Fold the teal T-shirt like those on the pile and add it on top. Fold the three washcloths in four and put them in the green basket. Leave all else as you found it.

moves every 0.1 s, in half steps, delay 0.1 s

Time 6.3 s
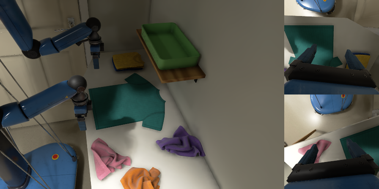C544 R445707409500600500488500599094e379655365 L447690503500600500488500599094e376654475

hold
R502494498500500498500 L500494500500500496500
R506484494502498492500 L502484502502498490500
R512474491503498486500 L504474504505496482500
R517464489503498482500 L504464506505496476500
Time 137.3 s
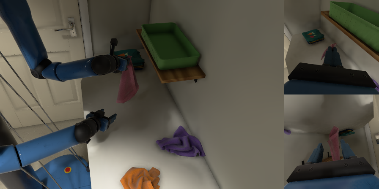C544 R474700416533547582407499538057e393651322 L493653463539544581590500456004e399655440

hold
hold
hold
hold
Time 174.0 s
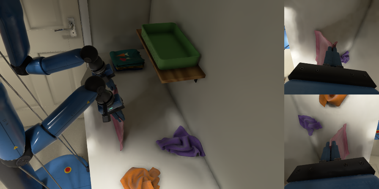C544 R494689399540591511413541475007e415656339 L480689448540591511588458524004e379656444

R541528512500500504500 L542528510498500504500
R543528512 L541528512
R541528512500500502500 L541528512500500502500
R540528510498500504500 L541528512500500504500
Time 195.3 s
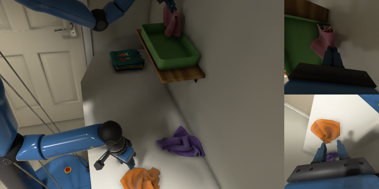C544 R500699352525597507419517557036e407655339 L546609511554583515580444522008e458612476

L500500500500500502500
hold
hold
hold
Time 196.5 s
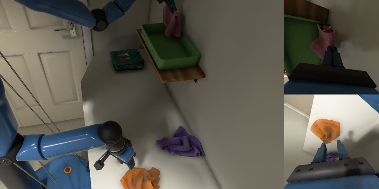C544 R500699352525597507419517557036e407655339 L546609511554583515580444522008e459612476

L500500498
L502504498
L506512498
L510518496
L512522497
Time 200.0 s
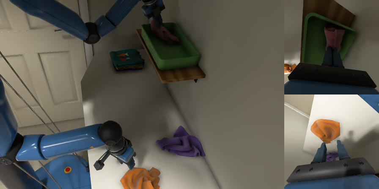C544 R500699352525597507419517557036e407655339 L531626505542590514580457541008e451624472

L504474504488472501500
L504478504488472499500
L502484504490472500500
L500488502492472498500
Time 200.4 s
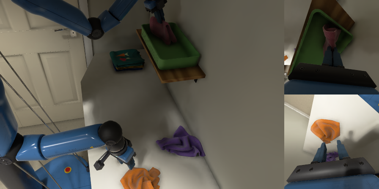C544 R500699352525597507419517557036e407655339 L532621506538591514569461562007e455619473

L500492502492470496500
L500494502492470496500
L500496502492470496500
L500496502492470496500
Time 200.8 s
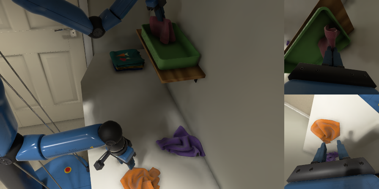C544 R500699352525597507419517557036e407655339 L532619506537591517552464578007e455618472

L500496502492470498500
L500496502494470498500
L500498502494470496500
L500498502492472496500
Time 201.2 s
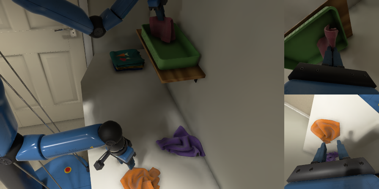C544 R500699352525597507419517557036e407655339 L533619507535591521532467589007e456618472

L500498502492472496500
L500498502494470496500
L500498502494470496500
L500498500492470496500
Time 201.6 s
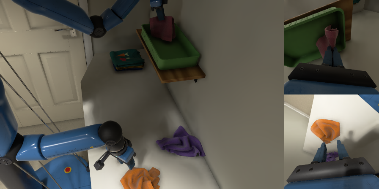C544 R500699352525597507419517557036e407655339 L533619507533591524510471595007e457617471

L500498500492470496500
L500500500492472498500
L500500500492472498500
L500500500494470496500
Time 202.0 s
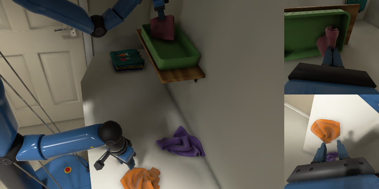C544 R500699352525597507419517557036e407655339 L533619507530592525488477597007e458616471

L500504498498474500500
L502508494502478504500
L509516486507484512500
L511524478513492519500
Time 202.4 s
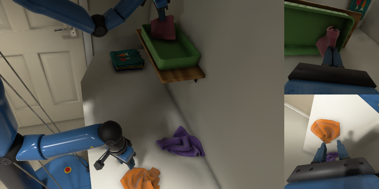C544 R500699352525597507419517557036e407655339 L533620507523592530470477593007e460614468

L513526473515496521500
L513524469515496519500
L514518465511496515500
L512512461510496510500
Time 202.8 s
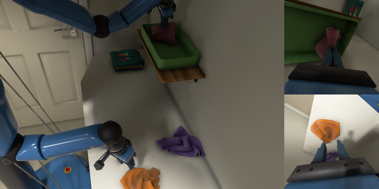C544 R500699352525597507419517557036e407655339 L537626500508591541471463588007e464611460

L510510458508498508500
L510512458508498508500
L510510458508498508500
L512508457506498508500
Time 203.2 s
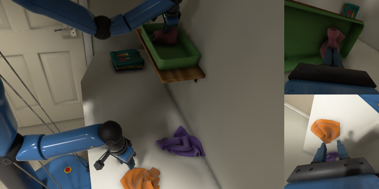C544 R500699352525597507419517557036e407655339 L539629491501589546472456585007e467609454

L512508457504498506500
L510510456502500504500
L508510454500500504500
L508508454
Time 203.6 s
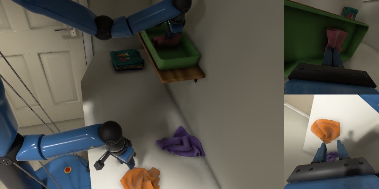C544 R500699352525597507419517557036e407655339 L542631480496588548474453584007e469606448

L510508454498500502500
L510508458498500504500
L508506466
L505504476500500502500
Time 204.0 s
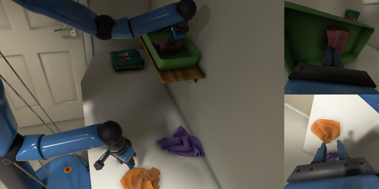C544 R500699352525597507419517557036e407655339 L544633472494588547474453585007e470603444

L501502488
hold
hold
hold
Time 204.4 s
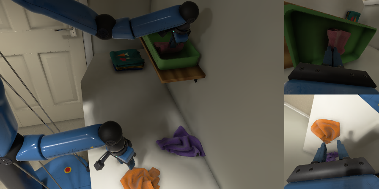C544 R500699352525597507419517557036e407655339 L544633470494588547475453585007e471602443

L500500500
hold
L500502496
L500506494
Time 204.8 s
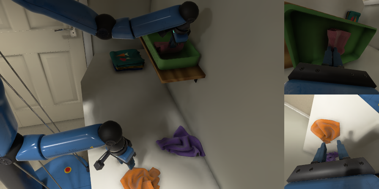C544 R500699352525597507419517557036e407655339 L544634469494588547475453585007e471602443

L502510490
L505514484500498502500
L505514482
L505514482
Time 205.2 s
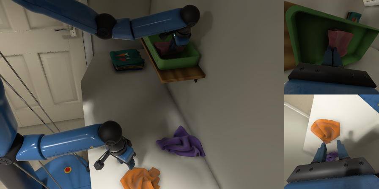C544 R500699352525597507419517557036e407655339 L545636466492588547474453585007e471600441

L503516482
L503518482500500502500
L505518484498500502500
L505516484496500502500
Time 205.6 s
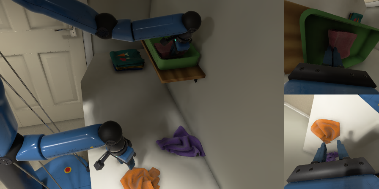C544 R500699352525597507419517557036e407655339 L546641463492588546475453585007e472599439

L505514482496500502500
L505512480494500500500
L505508480
L505504484496500498500
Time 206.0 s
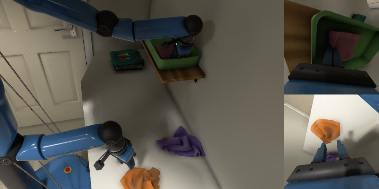C544 R500699352525597507419517557036e407655339 L548643458491590543475457586007e473596438

L502502490
L500502496498500500500
hold
hold
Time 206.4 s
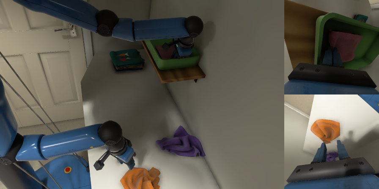C544 R500699352525597507419517557036e407655339 L548644457492590542474458587007e473595438

L500496502492500498500
L498492502486502495500
L498488504480502491500
L498484506474502489500
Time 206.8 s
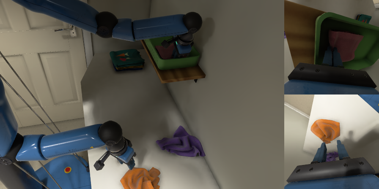C544 R500699352525597507419517557036e407655339 L548642458497595531473469591007e471600441

L498480508471502487500
L498482506471502487500
L496482508471502489500
L498480510473502487500
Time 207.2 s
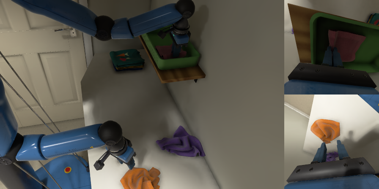C544 R500699352525597507419517557036e407655339 L547638459506599512473490596007e469606448

L498480510473502487500
L496480510473502487500
L495480514473502485500
L497478514473502485500
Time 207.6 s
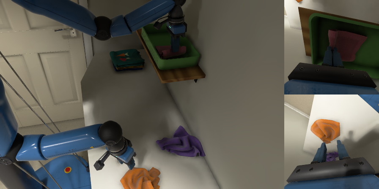C544 R500699352525597507419517557036e407655339 L546634462517598491475513596007e465611456

L495476512473500487500
L495474512477500487500
L495470512483500487500
L493466512487500487500
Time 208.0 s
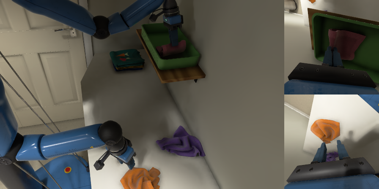C544 R500699352525597507419517557036e407655339 L546628464527593475477532592007e463613462

L493466512489500487500
L493466512491500488500
L493464512491500488500
L493464512490500490500
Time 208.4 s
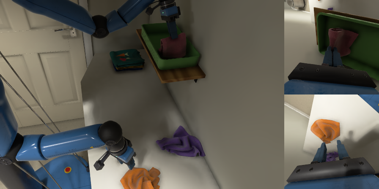C544 R500699352525597507419517557036e407655339 L544620467535588468481541589007e461614466

L493470518490500490500
L493476524492500492500
L491486530494500496500
L488494533
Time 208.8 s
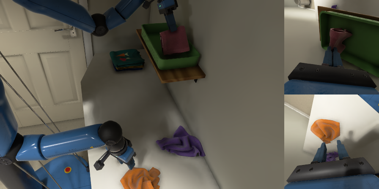C544 R500699352525597507419517557036e407655339 L542615472540584463483546587007e459614471

L490504534
L492510534500502502500
L493516532500502506500
L493518530498502508500
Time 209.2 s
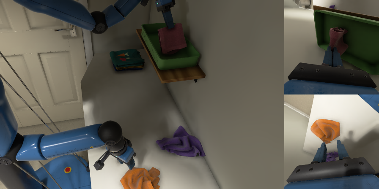C544 R500699352525597507419517557036e407655339 L541617480538584462483546587007e458613475

L493522528498502508500
L493524530498502508500
L493522530498502508500
L493520528498502506500
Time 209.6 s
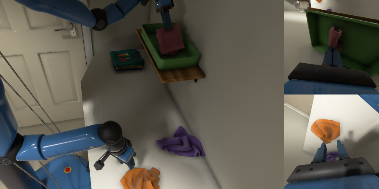C544 R500699352525597507419517557036e407655339 L539622486532586460482547586007e458611479

L493522528500500506500
L493524528500500506500
L493522528498502506500
L493520530498502506500
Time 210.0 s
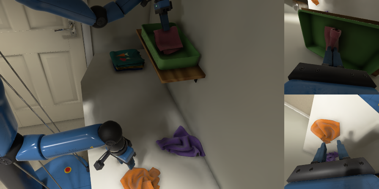C544 R500699352525597507419517557036e407655339 L538627492528587459480547586007e457609482

L495520530498502506500
L495522528498502506500
L493524526500500506500
L493524526500500506500
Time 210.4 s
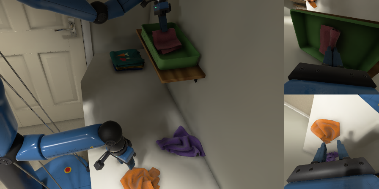C544 R500699352525597507419517557036e407655339 L536632499523588458479547586007e457606485

L493526526500502506500
L493526524502502506500
L493522518502500504500
L495514514
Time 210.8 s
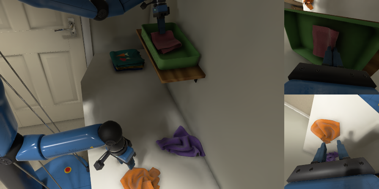C544 R500699352525597507419517557036e407655339 L535638504519589458478546586007e457604487

L498506508500500502500
L498500502
hold
hold
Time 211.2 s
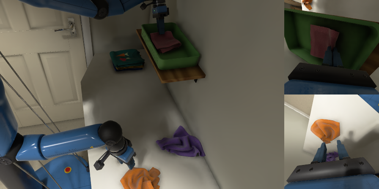C544 R500699352525597507419517557036e407655339 L534639505518589458478546586007e457603488

hold
L500502502
L498504508
L495508514502498500500
L495510518
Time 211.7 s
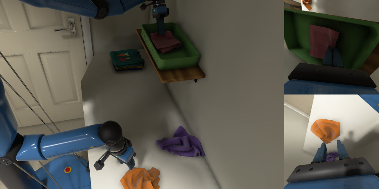C544 R500699352525597507419517557036e407655339 L534640506518589458478545586007e457603488

L493510520502500500500
L493508520504500502500
L493506520504500502500
L493504520504500500500
